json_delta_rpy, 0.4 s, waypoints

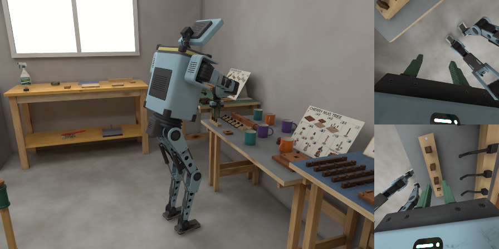R 433 106 81, 0 1 -100, 97 -25 0, 27. L 257 170 147, 0 0 -100, -86 -51 0, 66. Base. Camera -1017 -1675 706, 52 80 -29, 84 -55 0

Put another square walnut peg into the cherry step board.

{"right": {"position": {"x": -0.7, "y": -1.7, "z": -30.9}, "rotation": {"roll": -0.1, "pitch": 0.3, "yaw": -0.2}}, "left": {"position": {"x": -0.1, "y": 0.3, "z": -0.2}}, "base": {"forward": 0.1, "left": -0.1, "turn_left": 0.0}}
